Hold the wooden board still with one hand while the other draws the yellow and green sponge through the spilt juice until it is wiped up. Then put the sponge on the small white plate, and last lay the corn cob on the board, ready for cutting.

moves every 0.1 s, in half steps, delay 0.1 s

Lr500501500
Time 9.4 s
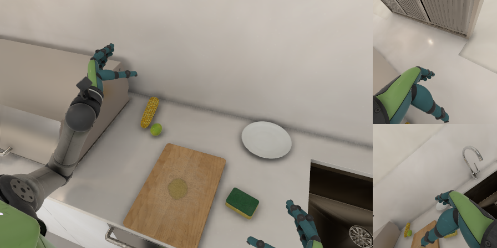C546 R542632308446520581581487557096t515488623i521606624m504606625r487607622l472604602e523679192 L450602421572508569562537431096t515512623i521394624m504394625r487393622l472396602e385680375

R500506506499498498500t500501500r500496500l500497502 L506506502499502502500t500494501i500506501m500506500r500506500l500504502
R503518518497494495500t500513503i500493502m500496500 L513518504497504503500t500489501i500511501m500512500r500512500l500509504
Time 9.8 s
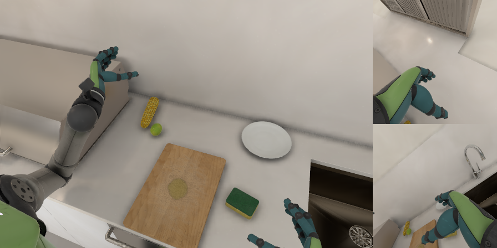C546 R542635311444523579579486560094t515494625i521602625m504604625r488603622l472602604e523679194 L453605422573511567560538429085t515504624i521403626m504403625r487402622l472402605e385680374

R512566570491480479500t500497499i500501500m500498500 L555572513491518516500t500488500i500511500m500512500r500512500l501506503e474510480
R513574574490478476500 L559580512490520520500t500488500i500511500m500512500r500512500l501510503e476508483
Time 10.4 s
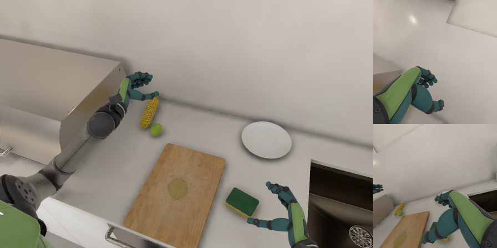C546 R546659334436546561557476579094t515492624i521601626m504602625r488602622l473598606e529680214 L471631423582533547534538414049t515484624i521421626m504420625r488421622l473417609e378683369

R512580570489480478500 L547588486488524522500t500495499i500505499m500504499l500504500e476494496
R509582558491484481500 L542590476490524520500t499506501i500499500m500502500e476492497
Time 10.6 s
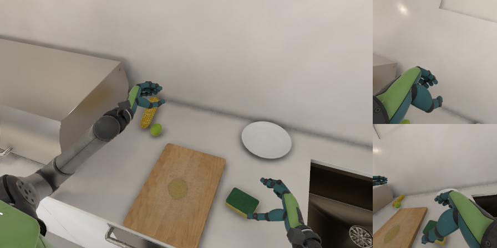C546 R547668342435554553548475584095t515492624i521601625m504602625r488602622l473598606e531679223 L476641422583542538523537410038t515477624i521426625m504423625r488423622l473420609e375683368

R506570539494490486500 L534590466490524520500
R503550518498496493500 L528586458488524522500
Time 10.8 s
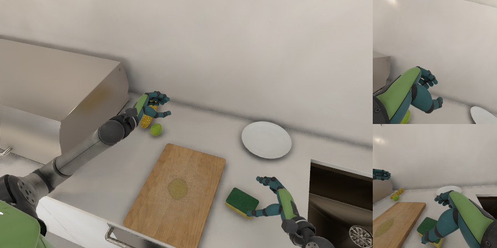C546 R548677347436560548541475587095t515492624i521601625m504602625r488602622l473598606e531678231 L481651419582549529512535407039t515479624i521426625m504424625r488424622l473422609e373682368

R503528505 L525586453488522520500
R502512501501500498500 L521586456491520518500t500501500e479494494
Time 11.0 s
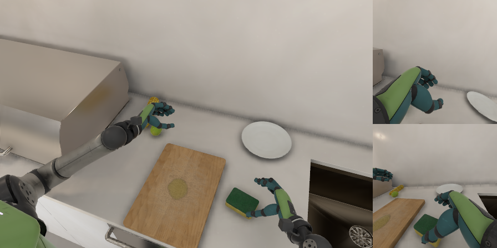C546 R548681349436561547540474588095t515492624i521601625m504602625r488602622l473598606e530679234 L484661413580557519501531405041t515481624i521425625m504424625r488424622l473422609e370682367

R500502500 L515578463492518514500e480494497
L509566474493512510500e487498494
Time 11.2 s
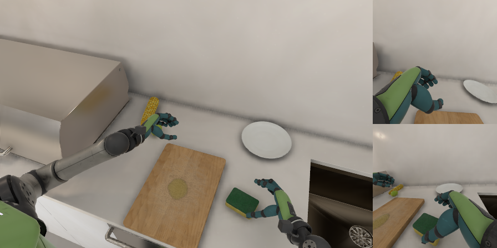C546 R549682349436562547539474588095t515492624i521601625m504602625r488602622l473598606e530679234 L486671408578562512493527404041t515481624i521425625m504424625r488424622l473422609e368681366

L507556481496508507500
L506554487498506506500
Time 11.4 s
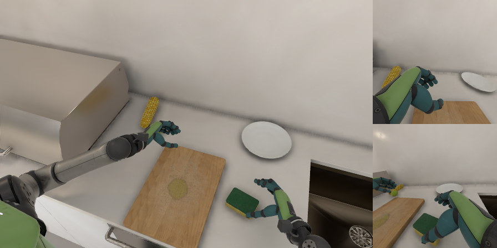C546 R548682349437562547539474588095t515492624i521601625m504602625r488602622l473598606e530679234 L486677406576565507488525404042t515482624i521425625m504424625r488424622l473422609e367681365

L504548493499504504500
L501538496
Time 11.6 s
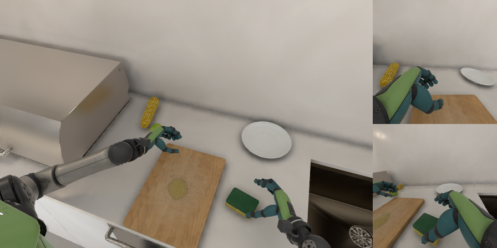C546 R548682349437562547539474588095t515492624i521601625m504602625r488602622l473598606e530679234 L487683404575566505486524404042t515482624i521425625m504424625r488424622l473422609e366682363

L501526498
L500510500
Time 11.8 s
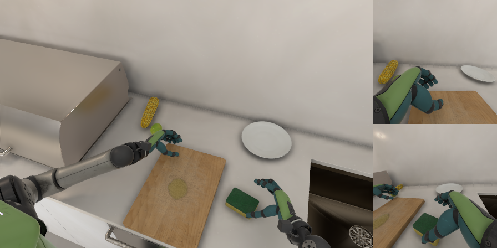C546 R548682349437562547539474588095t515492624i521601625m504602625r488602622l473598606e530679234 L487687404575566505485524404042t515482624i521425625m504424625r488424622l473422609e366684362

hold
hold
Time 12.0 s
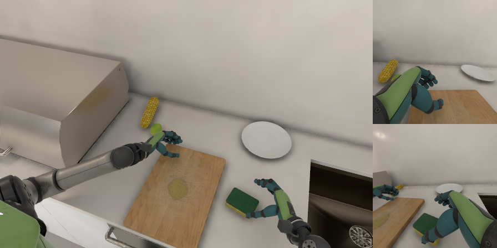C546 R548682349437562547540474588095t515492624i521601625m504602625r488602622l473598606e530679234 L487688404575566505485524404042t515482624i521425625m504424625r488424622l473422609e366684361

hold
L500506500
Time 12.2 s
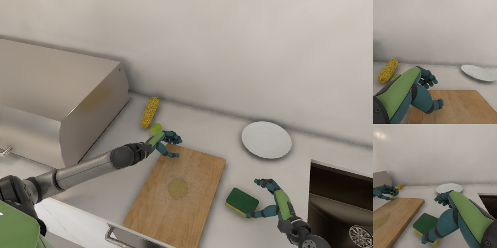C546 R548682349437562547540474588095t515492624i521601625m504602625r488602622l473598606e530679234 L487688404575566505485524404042t515482624i521425625m504424625r488424622l473422609e366684361

L500518500
L500524500
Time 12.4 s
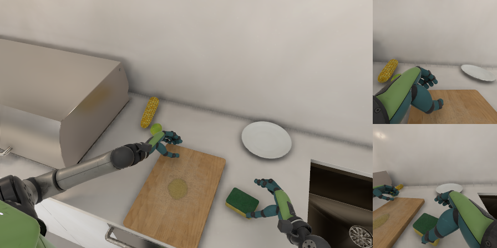C546 R548682349437562547540474588095t515492624i521601625m504602625r488602622l473598606e530679234 L487689404575566505485524404042t515482624i521425625m504424625r488424622l473422609e366684361

L500524500
L500518500
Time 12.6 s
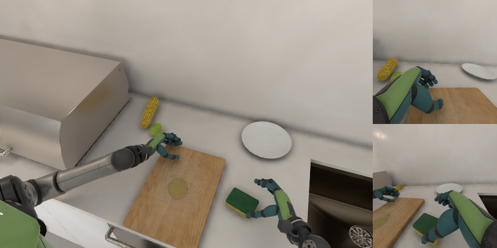C546 R548682349437562547540474588095t515492624i521601625m504602625r488602622l473598606e530679234 L487691404575566505485524404042t515482624i521425625m504424625r488424622l473422609e366685359

L500512500
L500506500
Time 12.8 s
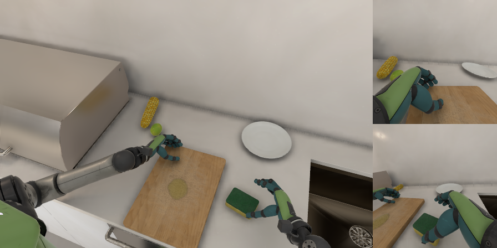C546 R548682349437562547540474588095t515492624i521601625m504602625r488602622l473598606e530679234 L487693404575566505485524404042t515482624i521425625m504424625r488424622l473422609e366686358

hold
hold
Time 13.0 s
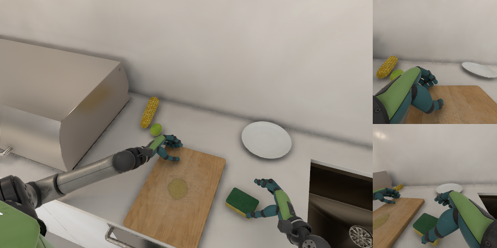C546 R548682349437562547540474588095t515492624i521601625m504602625r488602622l473598606e530679234 L487694404575566505485524404042t515482624i521425625m504424625r488424622l473422609e366686358

R498514501 L500502500
R493528502 L500504500l499500500
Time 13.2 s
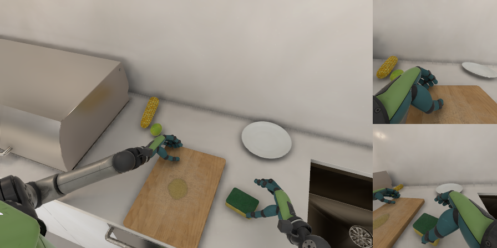C546 R548682349437562547539474588095t515492624i521601625m504602625r488602622l473598606e530679234 L487694404575566505485524404042t515482624i521425625m504424625r488424622l473422609e366686358

R489542503 L500508500
R489550503t500504500i500497500m500497500r500498500l500499500
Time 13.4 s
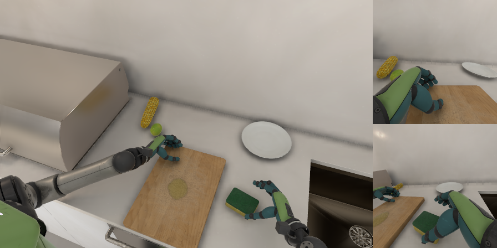C546 R547686349437562547539474588095t515492624i521601625m504602625r488602622l473598606e529680234 L487694404575566505485525404042t515482624i521425625m504424625r488424622l473422609e366686357

R491546504t500506500i500495500m500495500r500495500 L500508500498500501500r499500500
R493536502m500495500 L500510500
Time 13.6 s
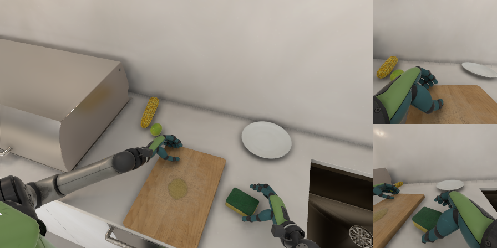C546 R546692349437561547540474588090t515494624i521599626m504600625r488601622l473596607e526682234 L487694404575566506485525404042t515482624i521425625m504424625r488424622l474422609e366686357

R496520501t500505501i500498500m500498500r500496500 Ll498500500
R499508502498500501500t499500500m500499500
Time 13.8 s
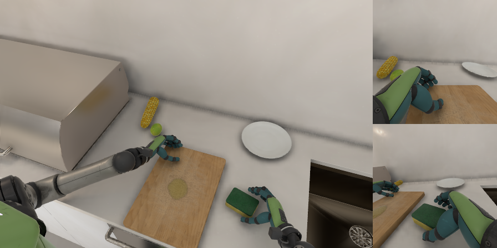C546 R546695350437561547540474588084t515498624i521596625m504597625r488598622l474594607e525684234 L487694404574567505485525404042t515481624i521425625m504424625r488424621l474422609e366686357

Rt500499500r500499500
R500498500500500500500t500501500i500498500m500497500r500498500l499496502 Ll497501500
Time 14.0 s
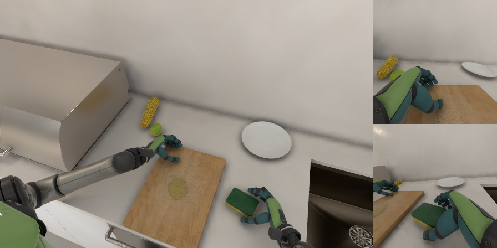C546 R546695350436562546540475588083t515499625i521596625m504597625r488596622l474594607e525684234 L487694404574567505485525404042t515481624i521425625m504424625r488424621l473422609e366686357

Rt500507500i500492500m500492500r500492500l499491502 Lr498500500
R500500500t500511500i500489500m500488500r500488500l499488501
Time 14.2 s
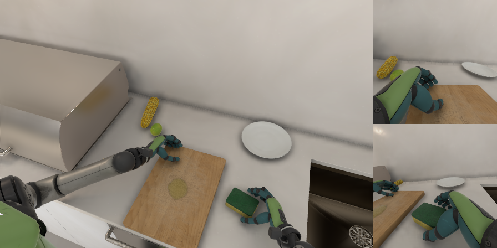C546 R546695349436562546540474588081t515499625i521595626m504595625r488595622l473591608e525684234 L487694404574567505485525404042t515481624i521425625m504424625r488424621l473422609e366686357

Rt500510500i500489500m500488500r500488500l500490500 L499512502
Rt500510500i500489500m500488500r500488500l500497500 Lr498501501l497501501
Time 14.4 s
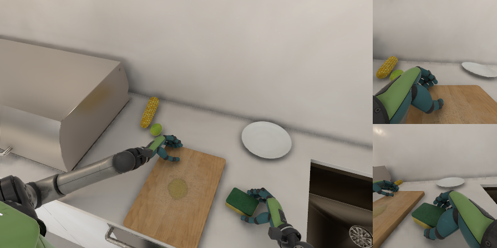C546 R546695349436562547540474588065t515506625i521587626m504587625r488587622l473582609e525684234 L487694404574567505485525404042t515481624i521425625m504424625r488424621l473422609e366686357

Rt500510500i500495500m500495500r500495500l500498500
Ri500495500m500495500r500495500
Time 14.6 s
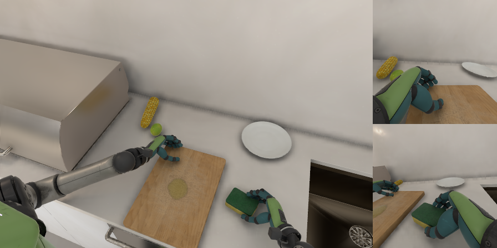C546 R546695349436561547540474588056t515510625i521580626m504582626r488580622l473580609e525684234 L487694404574566506485525404042t515481624i521425625m504424625r488424621l473422609e366686357

Rt500503500i500497500m500495500 L500512500
Rt500503500
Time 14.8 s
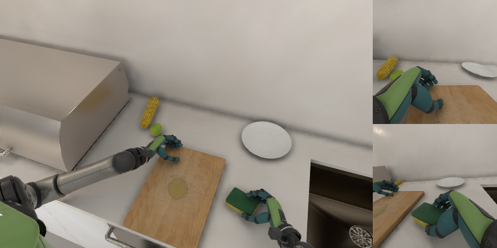C546 R546695349436561547540474588052t515513625i521578626m504581626r488579622l473579609e525684234 L487694404574567506485525404042t515482624i521425625m504424625r488424622l473422609e366686357

Rt500504500
hold
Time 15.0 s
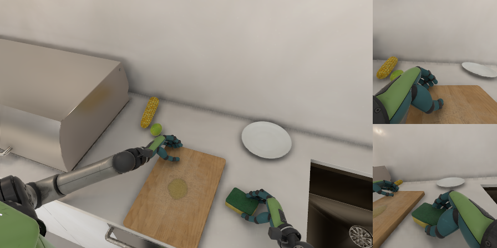C546 R546695349436561547540474588051t515512625i521577626m504579626r488578622l473579609e525684234 L487694404574567506485525404042t515482624i521425625m504424625r487424622l473422610e366686357

Ll496501500
Rt500505499i500496499m500497499r500493500l500495500
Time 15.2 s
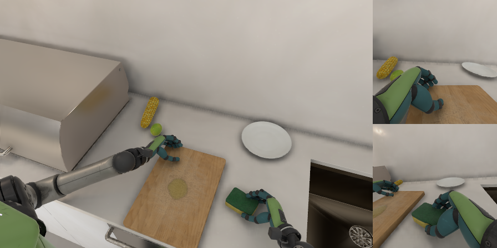C546 R546695349436561547540474588050t516513625i521577626m504579626r488578622l473579609e525684234 L487694404574567506485525405042t515482624i521425625m504424625r487424622l473422610e366686357

Rt500511498i500493499m500496499
Rt500516498i500492499m500494499l500495500 L499512502r499500500
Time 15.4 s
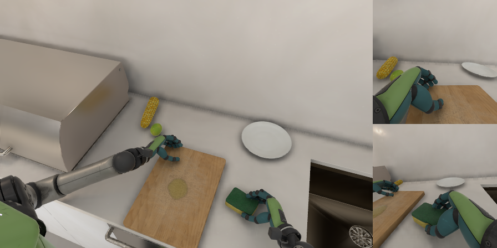C546 R546695349436561547540474588048t516514625i521574625m504579626r488576622l473576609e525684234 L487694404574567506485525405042t515482624i521425625m504424625r487424622l473422609e366686357

Rt500515498i500493499m500494499r500495499l500497500 Ll496501500
Rt500511499m500493499r500494499l500497500
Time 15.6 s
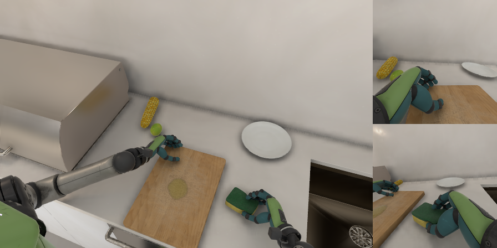C546 R546695349436561547540474588039t516520624i521569625m504578625r487574622l472573609e525684234 L487694404574567506485525405042t515482624i521425625m504424625r487424622l473422609e366686357

Rt499506499i500498500r500493499l500496500
Rt499503500r500493500l500496500 Ll495501500
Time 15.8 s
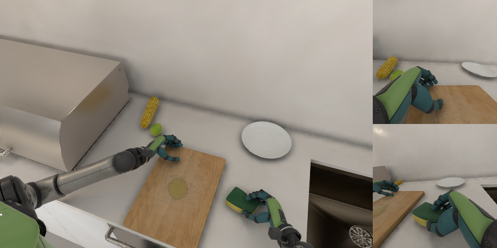C546 R546695349436561547540474588035t517522624i521567624m504576625r487573622l472571609e525684234 L487694404574567506485525405042t515482624i521425625m504424625r487424622l473422609e366686357

Rt498502500i500500501r500493500
R499500502t498501500i500501501m500496500r500498499l500498500
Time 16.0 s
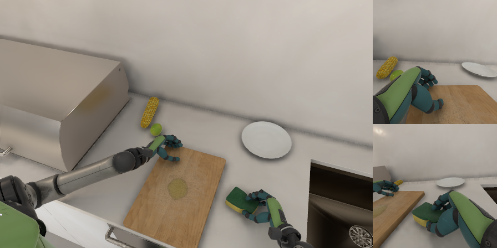C546 R546695349436561547540474588035t517520624i521567624m504575625r487571622l472569609e525684234 L487694404574567506485525405042t515482624i521425625m504424625r487424622l473422609e366686357

R499488502500502500500r501497499
R498470501l500499500 Ll495502501
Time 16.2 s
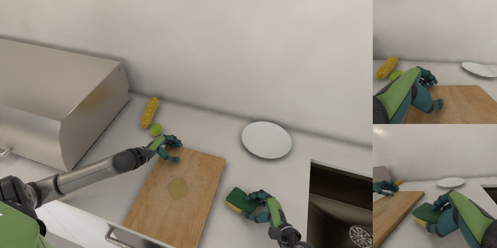C546 R545695350436561547540474588038t516518625i521567625m504575626r487571622l472568609e525684234 L487694404574567506485525405042t515482624i521425625m504424625r487424621l473422609e366686357

R488442507500506500500m500496499r501498499l500499500
R472424517500508500500t499504499
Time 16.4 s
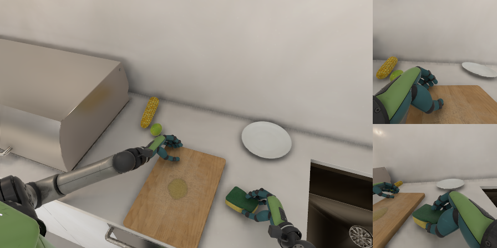C546 R545691350437561547541474588039t516517625i521568625m504574626r487570622l472567609e525683234 L487694404574567506485525405042t515482624i521425625m504424625r487424622l473422609e366686357

R445434533500510500500
R421454545500510500500r500499500
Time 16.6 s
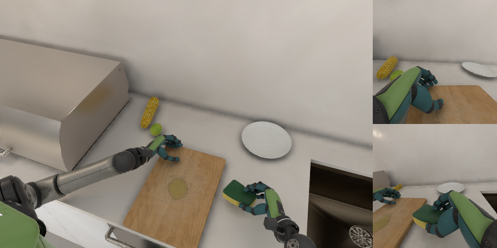C546 R541682352439562550544474586039t516517625i521568625m504574626r488571622l472567609e527682233 L487694404574567506485525405042t515482624i521425625m504424625r487424622l473422609e366686357

R409478552500508500500t499504500
R406494555500508500500r500499500 Ll495502500
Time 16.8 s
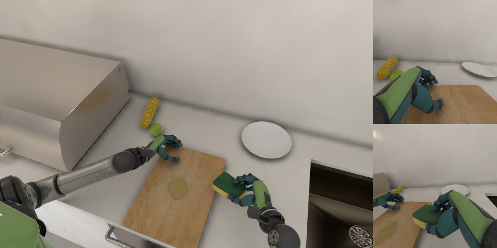C546 R532678357441562552547474584040t516516624i521568625m504574626r488571622l472567609e526683235 L487694404574567506485525405042t515482624i521425625m504424625r487424622l473422609e366686357

R403500556500508500500 Lr499499500
R406504555500508500500e473512536
